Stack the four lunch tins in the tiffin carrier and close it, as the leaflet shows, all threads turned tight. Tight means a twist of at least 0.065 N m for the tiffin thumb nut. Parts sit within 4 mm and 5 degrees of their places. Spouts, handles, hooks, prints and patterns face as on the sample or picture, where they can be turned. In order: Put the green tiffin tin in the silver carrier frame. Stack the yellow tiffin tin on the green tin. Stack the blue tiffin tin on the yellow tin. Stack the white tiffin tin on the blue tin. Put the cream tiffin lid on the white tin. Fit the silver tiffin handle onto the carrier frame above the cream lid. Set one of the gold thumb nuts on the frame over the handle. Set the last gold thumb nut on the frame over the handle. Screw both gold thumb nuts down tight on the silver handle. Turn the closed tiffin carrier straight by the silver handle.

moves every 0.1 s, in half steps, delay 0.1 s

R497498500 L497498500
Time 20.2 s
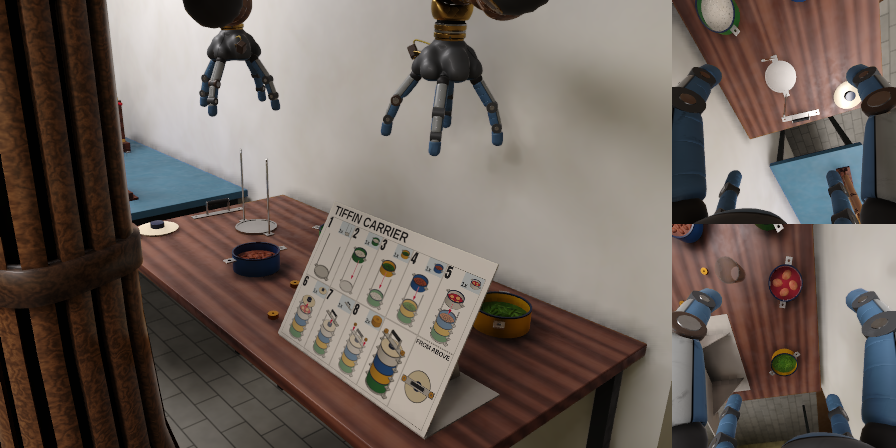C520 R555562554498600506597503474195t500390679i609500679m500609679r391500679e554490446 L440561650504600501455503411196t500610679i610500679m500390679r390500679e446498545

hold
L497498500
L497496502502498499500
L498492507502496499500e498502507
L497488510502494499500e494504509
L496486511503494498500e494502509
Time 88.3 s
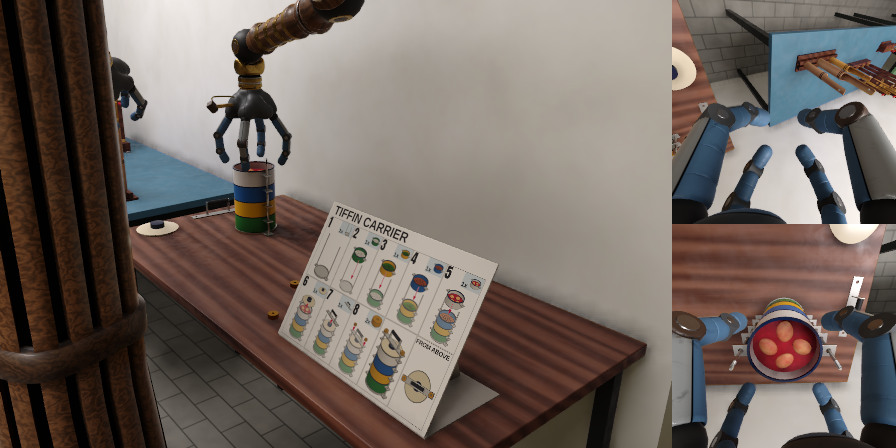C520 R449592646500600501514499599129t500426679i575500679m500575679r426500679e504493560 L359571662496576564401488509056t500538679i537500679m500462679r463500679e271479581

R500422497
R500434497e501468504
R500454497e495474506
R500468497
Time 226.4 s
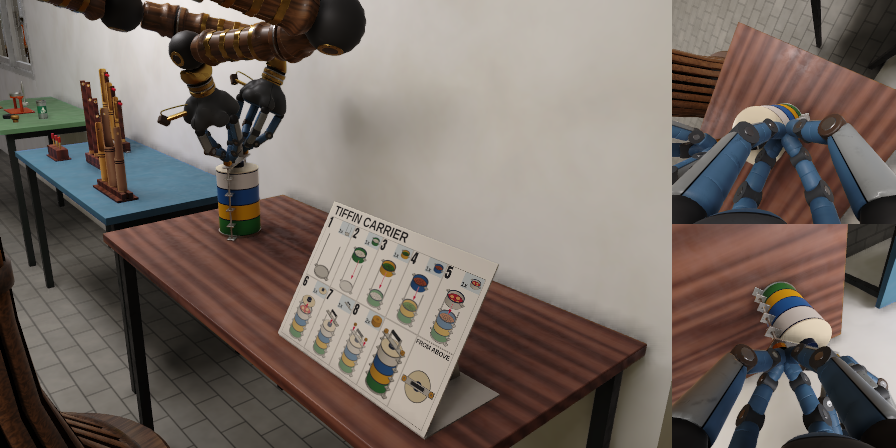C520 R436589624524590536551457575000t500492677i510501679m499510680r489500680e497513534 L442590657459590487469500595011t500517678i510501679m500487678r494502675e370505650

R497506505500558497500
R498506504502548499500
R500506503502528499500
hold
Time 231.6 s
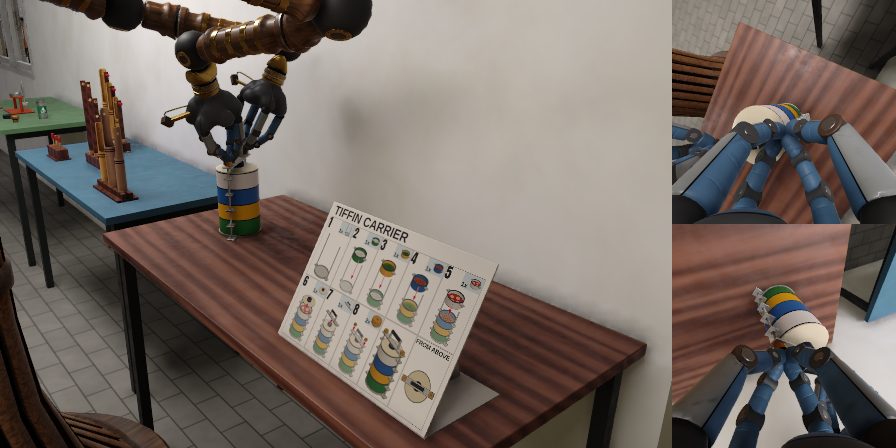C520 R436589624519590539541457581000t500492677i510501679m499510680r489500680e500508533 L442591656458590487469500595010t500517678i510501679m500487678r493501674e370504650

R498506507500564497500t500504498i488499493m501488493r514500492
R499506506502558499500t500503499i490499495m501490495r511500494
R500506503502550499500i489499494m501489493r512500493e464538532
R500506503502532499500t500505498i488499493m501487493r514500492
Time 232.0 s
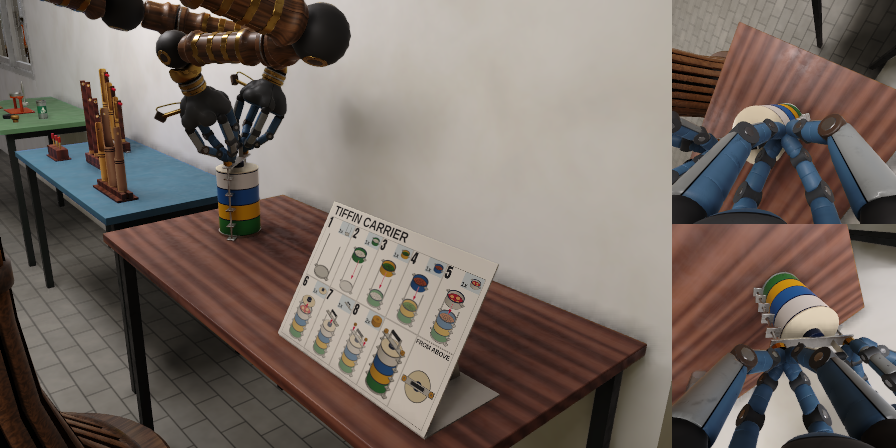C520 R436589624532590528568457559000t500492677i511501679m499511680r488500680e493515540 L442591656458590487469500595010t500517678i510501679m500487678r493501674e371504650

Rt500505497i486498492m501486491r515499491
Rt500506497i485498492m501484491r517499491
Rt500506496i484498491m501483490r518499490
Rt500507496i483498490m501482490r519499489
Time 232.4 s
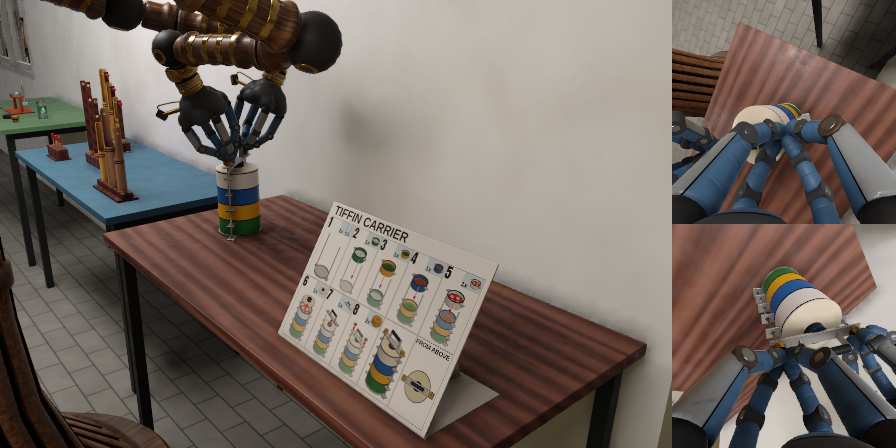C520 R436589624536590524576457549000t500492677i511502679m499511680r488501680e491518542 L442591656458590487469500595010t500517678i510501679m500487678r493501674e370504650

R501506502502504499500t500508495i482498489m501481489r520499488
R501506502500514497500t500509495i481498488m501480488r521499487
R501506504500528497500i480498488m501480487
R501506504502536499500t500508495i482498489m501481488r520500488e475524520
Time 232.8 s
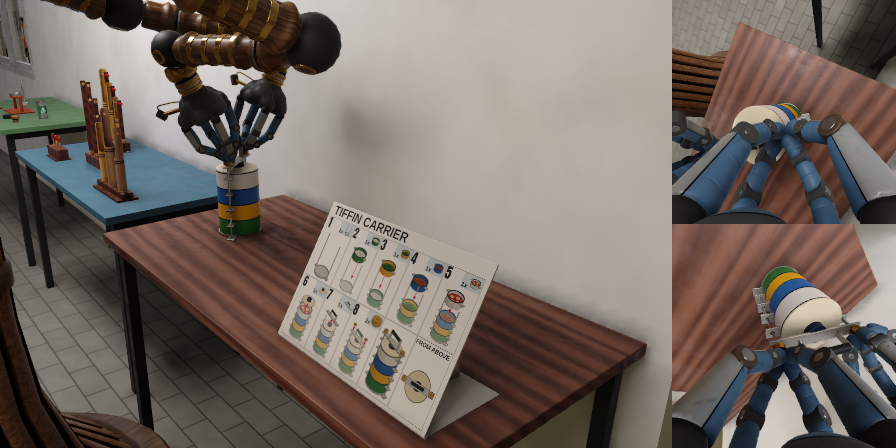C520 R436589624538590521578456544000t500492677i510502679m499511680r489500680e488520545 L442591656458590487469500595010t500517678i510501679m500487678r493501674e370504650

R501506502502536499500t500505497i486498492m501485491r516500491e481508524
R501506502500522500500t500506497i485498491m501484491r517500490
Rt500507496i483498490m501483490r518500489
R503506500502504499500t500508496i482498490m501482489r519500488
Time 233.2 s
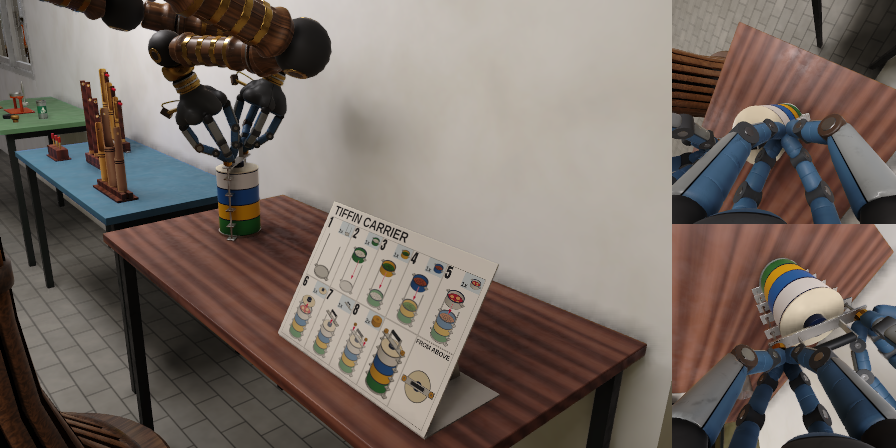C520 R436589624541590513586457529000t500492677i510502679m499511680r489501680e486521548 L442591657458590486469500595010t500517678i510501679m500487678r493501674e370504650

Rt500509495i481498489m501480488r521499487
Ri480498488m501480487
hold
R503504500e501494502
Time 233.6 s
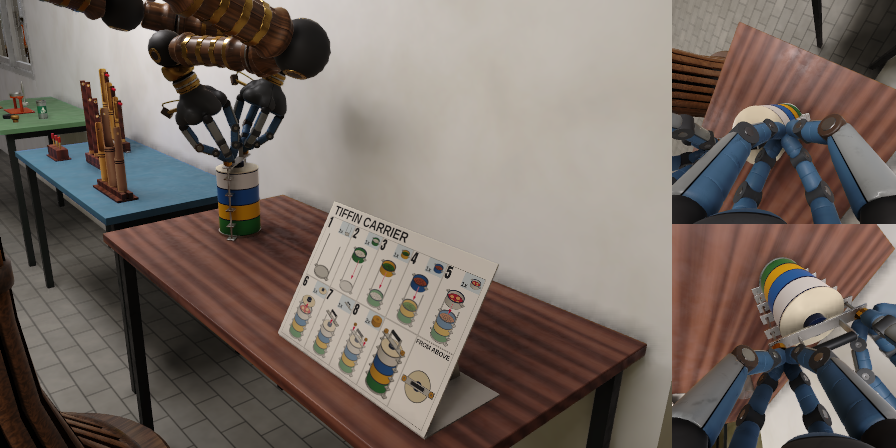C520 R435589624542590513586456528000t500492677i510502679m499510680r489500680e485521548 L442591656458590486469500595010t500517678i510501679m500487678r493501674e370504650

R503494500e505482506
R503486500500500500500e509474508
R500486500500492500500t500508496i483499490m501483490r519500489e514466507
R499490498502480499500t500509494i481499488m501481488r520500487e520462499
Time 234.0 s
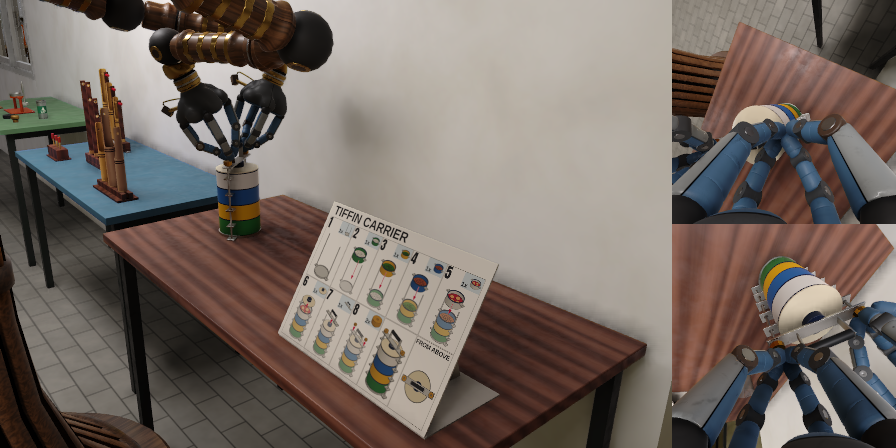C520 R436588624541590513585456529000t500492677i510501680m499510679r489500680e486517549 L442591657458590486469500595010t500517678i510501679m501487678r494501674e370504650

R500496497502456499500t500510494i480499488m501480488r521500487e535456479
R502498496500430500500e549464449
R503498495500410503500
R505498493500400503500i480499487e563438419
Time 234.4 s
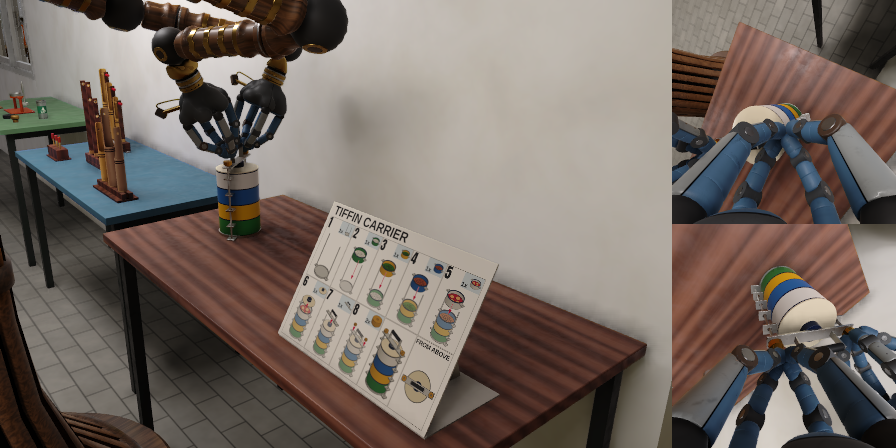C520 R436587625533590529567456560000t500492677i511501680m499510680r489500680e493509545 L442591657458590486469500595011t500517678i510501679m501487678r494501674e370504650

R505498493501400502500t500507496i484499491m501484491r517500490e557424424
R503498497501404502500t500500499i494499497m500494497r507500497e549416434
R502498499501412502500i494500497
R503498500498420501500m500494496r507501496
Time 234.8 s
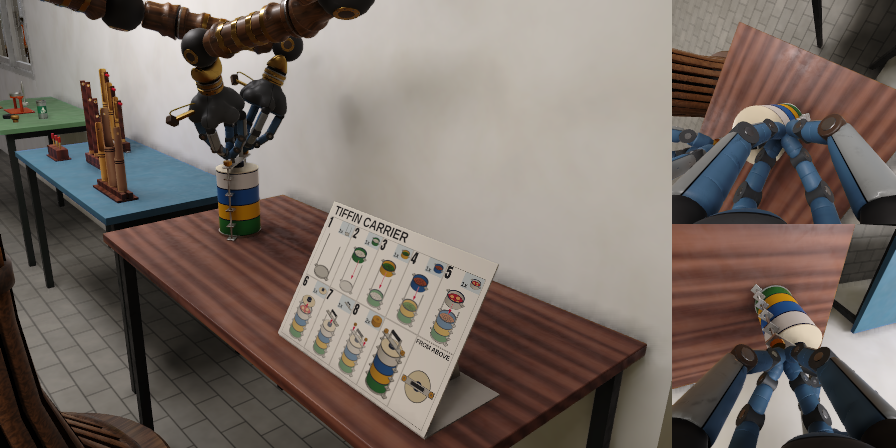C520 R436587624502590544502456590001t500490678i511501680m499511680r488500681e507489528 L442591656458590486469500595010t500517678i510501679m501487678r494501674e370504650

R503498500498426501500i494500496e510406497
R504496502500436503500t500502499
R501496502500446503500r507501496
R501498502501452502500
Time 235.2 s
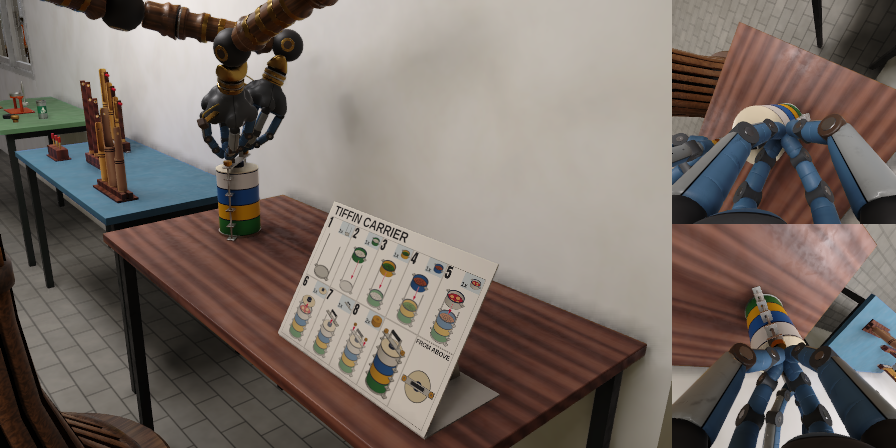C520 R436587624481590539460456581001t500490678i512501680m499511679r488500680e508471528 L442591656458590486469500595010t500517678i510501679m501487678r494501674e370504650

R501500502500454500500t500501499m500494497
R500502503500460500500
R498506504500470500500e488478526
R498512501500484500500
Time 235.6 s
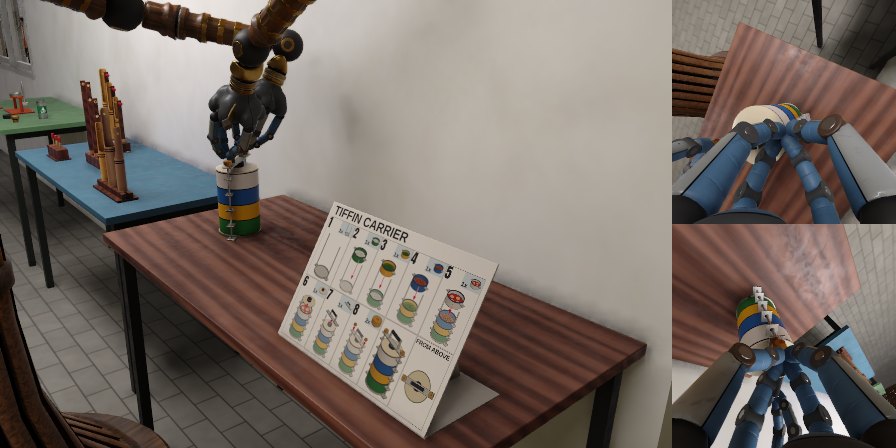C520 R436588624470590532438456565002t500489677i512501680m499511680r488500680e505462534 L442591656458590486469500595010t500517678i510501679m501487678r494501674e370504650

R499514498i494500497
R497508497500502500500
R496506498498510501500t500503499i490499495m500490494r511500494
R495506497497524500500t500508496i483499490m500483489r518500489e505530493
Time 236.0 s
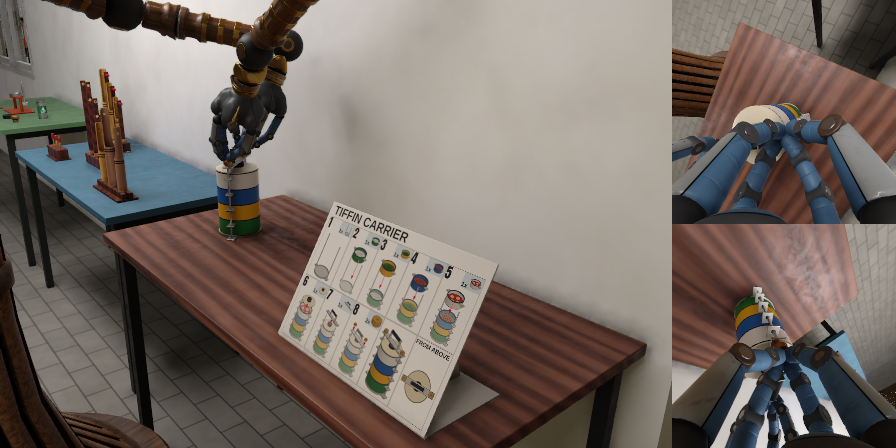C520 R436589624470590532439456566001t500491677i511501679m499511680r488500680e505462534 L442591656458590487469500595010t500517678i510501679m501487678r494501674e370504650

R493508495499538498500t500510495i480499488m500480488r521500487e515554474
R495506497502548499500e519580463
R494506499500554500500
R494506499500560500500m501480488r521500487
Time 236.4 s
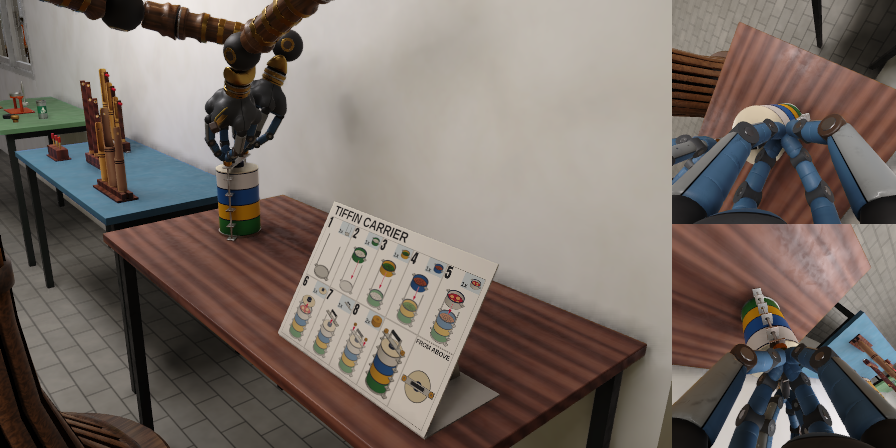C520 R436589624482590540464456582000t500492676i510502679m499510679r489500680e508476527 L442591656458590487469500595010t500517678i510501679m501487678r494502674e370504650

R494504502502564499500t500509495i480498488
R494504502502566499500
R494504502502566499500e480580517
R495506504502564499500
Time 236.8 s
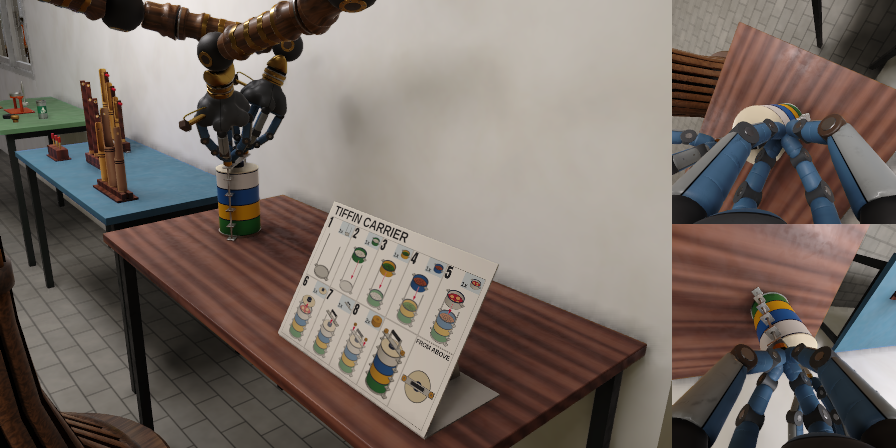C520 R436589624502590544505456590000t500492677i510501679m499510679r489500680e507494526 L442591656458590487469500595010t500517678i510501679m500487678r494501674e370504650

R495506504500564500500
R495504504500566500500t500507497i484499491m501484491r518500490e465564542
R497504505500566497500t500503499i489498494m501489494r513500493
R497506505500566497500t500504498i488498493m501487493r514500492e457560548
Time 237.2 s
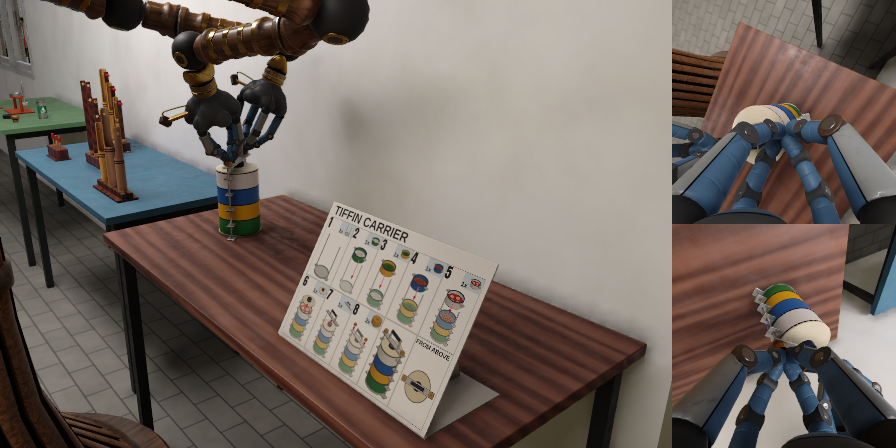C520 R436589624519590539541457580000t500492677i511502679m499510679r488500680e502504531 L442591656458590487469500595010t500517678i510501679m500487678r494501674e370504650

R497506505502564499500t500502499i490498495m501490495r511500494
R498506504502558499500e459546539
R498506504502548499500
R500506503502530499500t500503499m501489494r512499494
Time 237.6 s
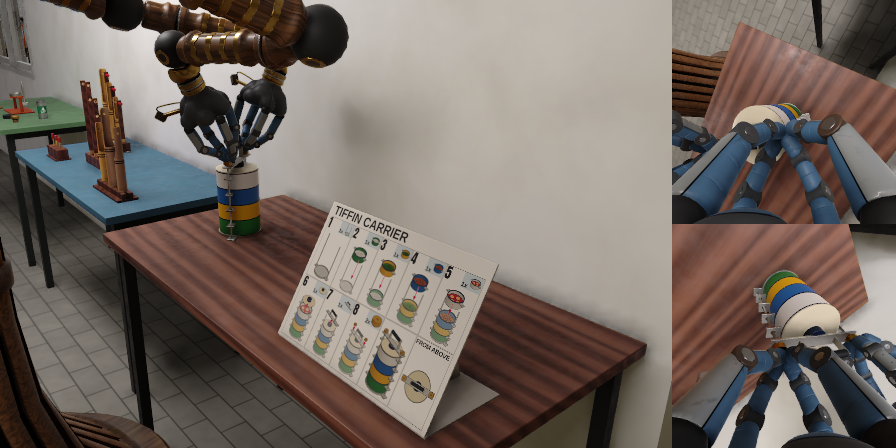C520 R436589624535590525573457553000t500492677i511502679m499511680r488501680e492516542 L442591656458590487469500595010t500517678i510501679m500487678r494501674e370504650

hold
Rt500503498i489498494m501488493r513499493
Rt500504498i487498493m501487493r515499492
Rt500505497i486498492m501486492r516500491
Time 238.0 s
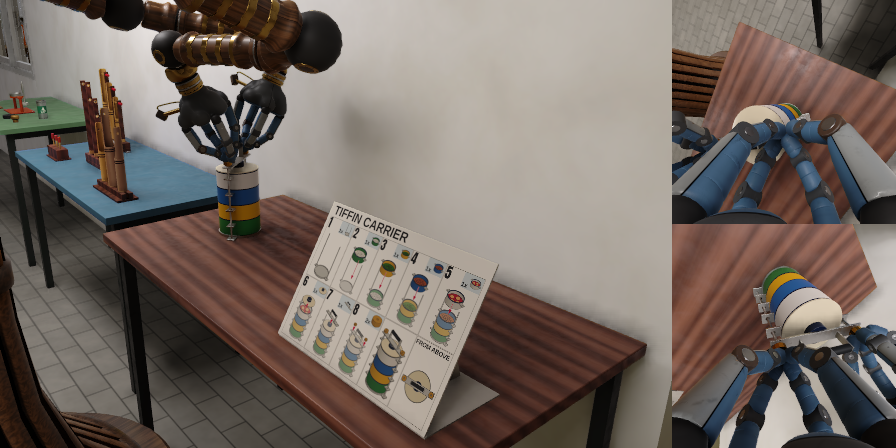C520 R436589624536590524576457549000t500492677i511502679m499511680r488500681e491518543 L442591656458590487469500595010t500517678i510501679m500487678r494501674e370504650

R501506502502504499500t500506497i485498492m501485491r517500490
R501506504502516499500t500503499i489498494m501488494r513500493
R501506504500530500500t500502499i490498495m501490495r511500494
R501506504500536500500e475518523
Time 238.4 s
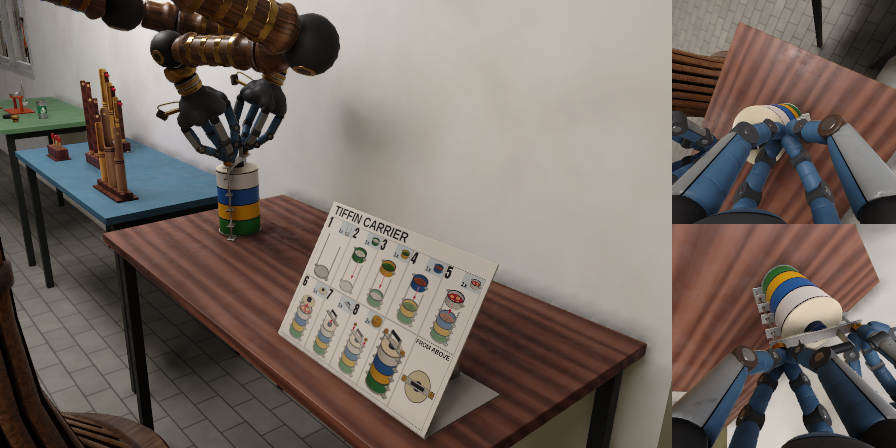C520 R436589624538590519580457541000t500492677i511502679m499511680r488501681e488520544 L442591656458590487469500595010t500517678i510501679m500487678r493501674e370504650

R501506504502534499500e482502528
R501506504502520499500m501489494
R501506502502508499500
Rt500503499i489498495r513499493
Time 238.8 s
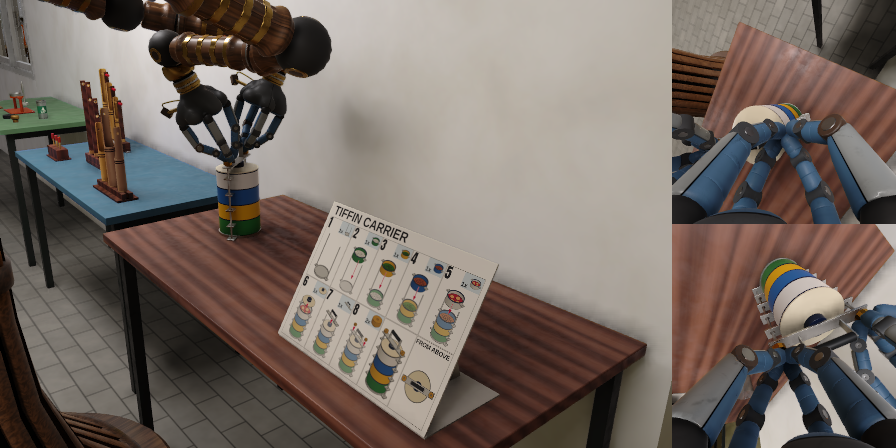C520 R436589624541590513586457528000t500492677i511502679m499511680r488501681e486520548 L442591656458590486469500595010t500517678i510501679m500487678r493501674e370504650

Rt500504498i488498494m501487493r514499492
Ri487498493m501486492r515500492
R501504502t500505497i486498492m501485491r516500491
R501494502t500506497i485498491m501484491r517500490e504484507
R501486502500500500500t500507496i484498490m501483490r519500489e509468511
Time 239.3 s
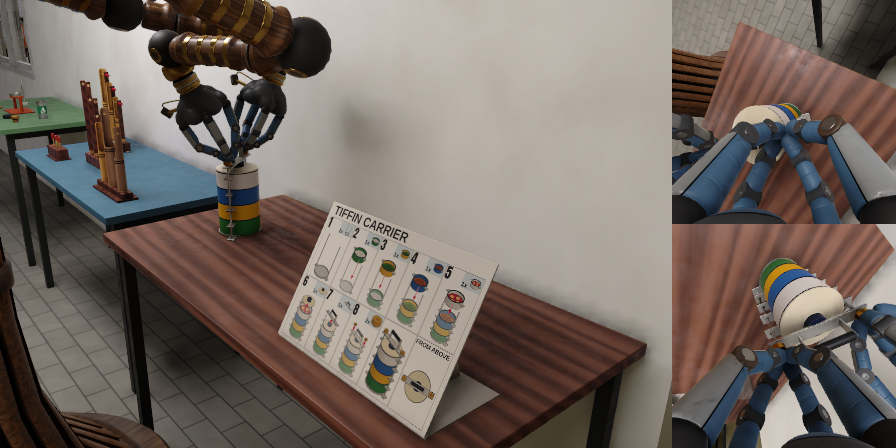C520 R436589624541590513586457528000t500492677i510502680m499511680r488500681e486520548 L442591656458590486469500595010t500517678i510501679m500487678r494501674e370504650

R500486500500494500500t500508495i482499489m501482489r520500488e512464508
R499490498502482499500t500509494i481499488m501481488r521500487e517464499
R502494496502456499500t500510494i480499487m501480487r522500486e533458478
R503498495500428500500e549462449
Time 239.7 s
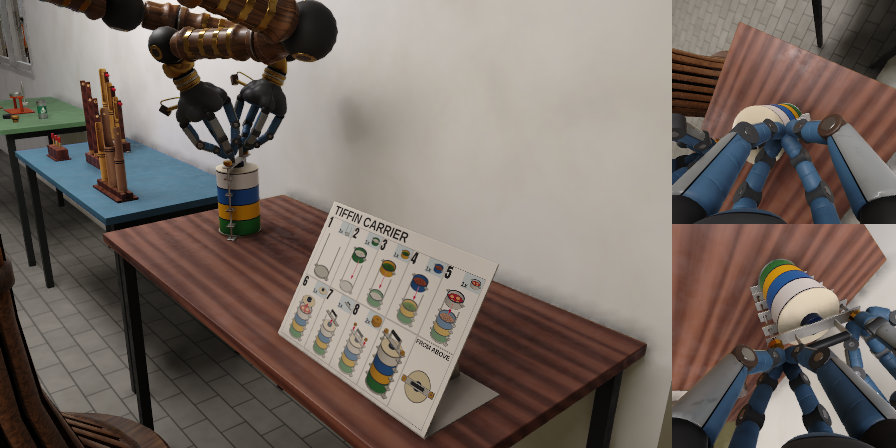C520 R436587625539590521579456542000t500492677i510501680m499510679r489500680e490510548 L442591657458590486469500595011t500517678i510500679m501487679r494501674e370504650

R503500495500410500500
R503498495500400503500e563436422
R503498495500400503500t500504498i489499494m501489494r513500493
R505498496501404502500t500500499i494499497m500495497r507501496e549418431
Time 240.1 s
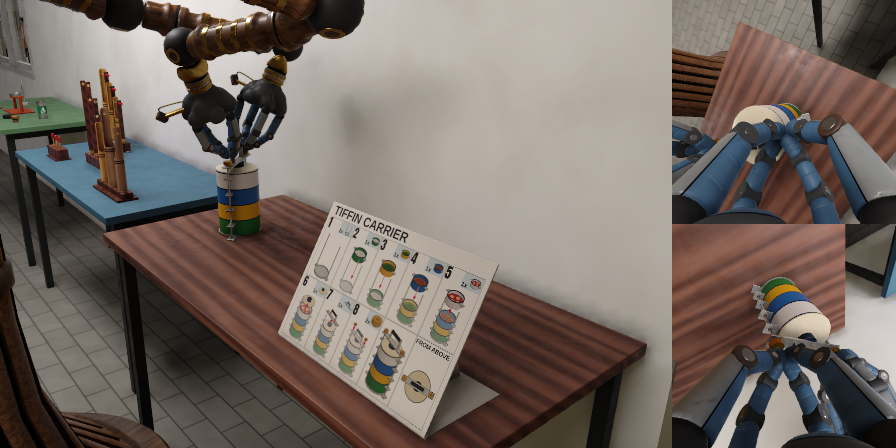C520 R436587624516590541532456584000t500491677i511501680m499510679r488500680e503498533 L442591656458590486469500595011t500517678i510500679m501487678r494501674e370504650

R503498497501412502500i494500497
R503496500498420501500
R503498500498426501500t500501500e512408493
R504498502500436503500r507501496
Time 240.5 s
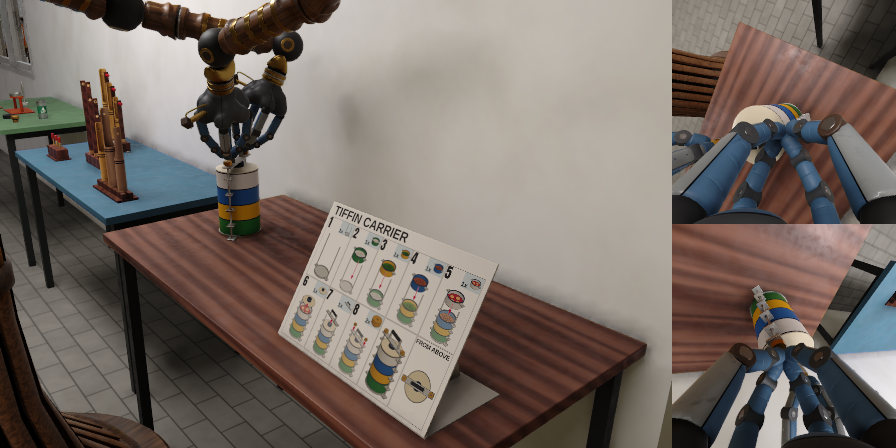C520 R436587624490590542477457587001t500490677i511501680m499511680r488500681e508479527 L442591656458590486469500595011t500517678i510500679m501487678r494501674e370504650

R501496502500446503500
R500496503501452502500t500501499e484426534
R500500503500454500500
R500502503500460500500i494500497
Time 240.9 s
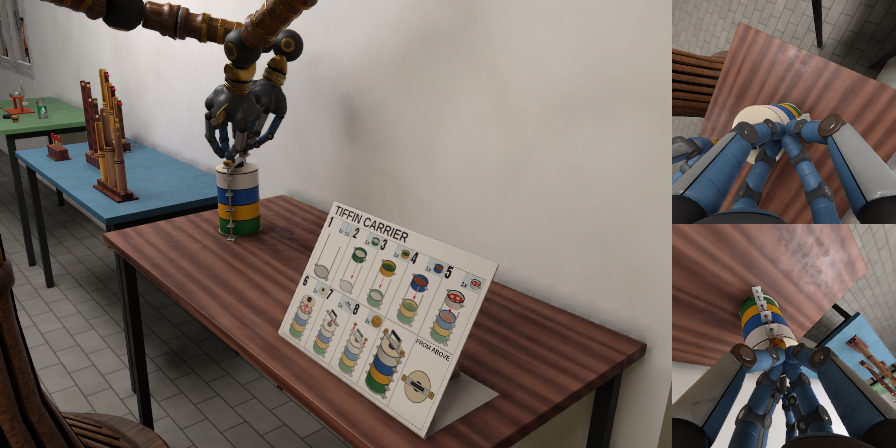C520 R436587624474590535446456572001t500490678i511501680m499511680r487500680e506463532 L442591656458590487469500595011t500517678i510500679m501487678r494501674e370504650

R500506503500470500500
R499512498498484501500
R497514497
R497508497500502500500
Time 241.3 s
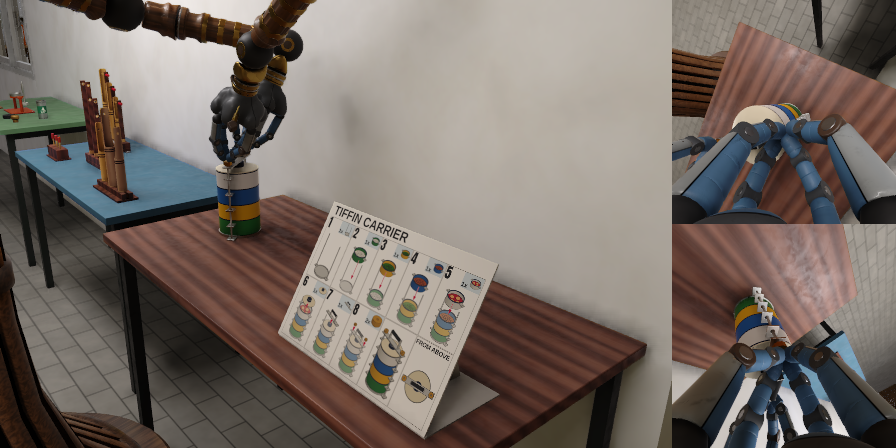C520 R436589624469590531437456564001t500490677i511501680m499511680r487500680e504461534 L442591656458590486469500595011t500517678i510500679m501487678r494501674e370504650

R496506498500510500500t500503498i490499494m501490494r511500493
R496506498499524498500t500508496i483499490m501483490r518500489e506528492
R495506497499538498500t500510495i480499488m501480488r521500487e515558474
R495506497500548500500i480499488
